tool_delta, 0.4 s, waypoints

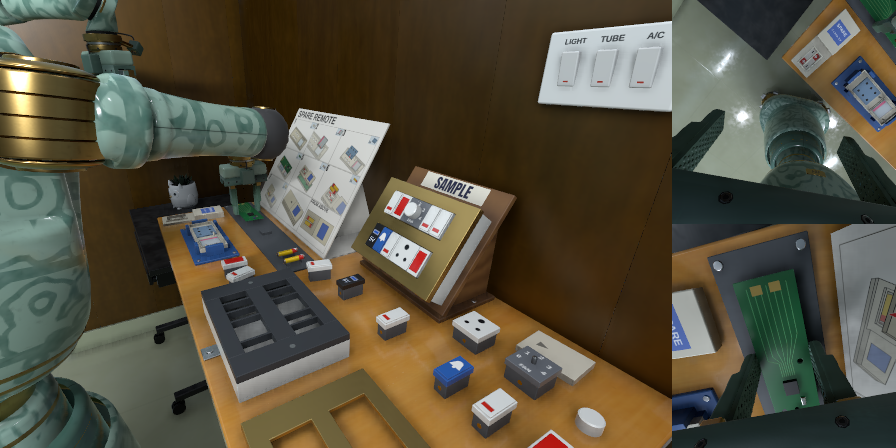R -240 328 904, 0 100 0, 87 0 50, 48. L -488 72 836, 0 100 0, 87 0 -50, 110. Base. Camera 350, 0 38 92, 100 0 0

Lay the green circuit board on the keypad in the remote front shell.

R491491464500500500494 L500500500 B500500500
